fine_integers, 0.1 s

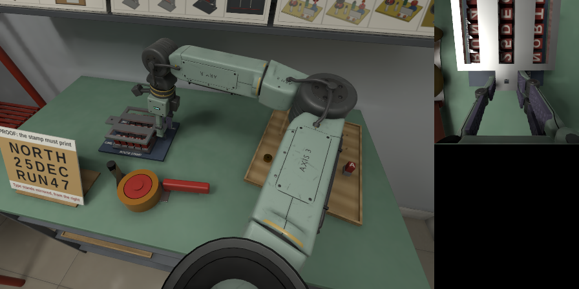R 657 290 871, 0 21 -98, 100 1 0, 35. Base. Head 12 49. Camera 232 16 1336, 64 14 -76, 21 -98 0
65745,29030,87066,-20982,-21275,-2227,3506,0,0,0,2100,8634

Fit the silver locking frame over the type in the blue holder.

65767,28932,86666,-20983,-21278,-2233,2704,-4,-1,0,2104,8626
